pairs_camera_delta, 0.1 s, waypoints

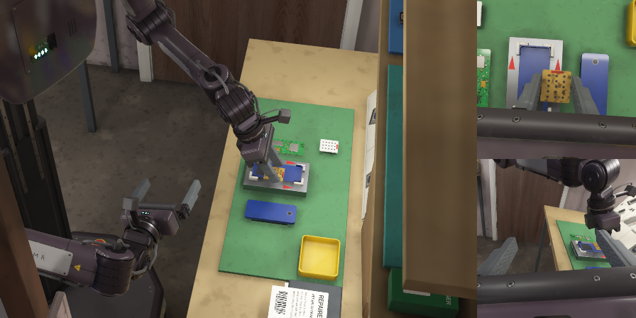R -142 56 1560, 32 -64 70, 91 1 -41, 110. L 85 25 1723, 44 66 60, -18 72 -67, 40. Base. Camera 1369, 3 -67 -74

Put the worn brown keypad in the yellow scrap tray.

R: position x=+0 y=+0 z=+0 rotation rx=+0.0 ry=+0.0 rz=+0.0 | L: position x=+39 y=+64 z=-60 rotation rx=-0.4 ry=+2.9 rz=+2.4 grip=-4 | base forward=+0 left=+0 turn_left=+0.0
